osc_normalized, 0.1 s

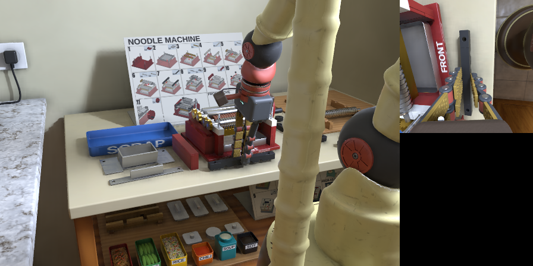R 386 59 35, 22 0 -98, -98 -1 -22, 16. Camera -359 430 432, 87 -30 -38, -32 -95 0

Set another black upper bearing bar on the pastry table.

[0.001, -0.002, -0.014, 0.000, 0.000, 0.000, 0.85]
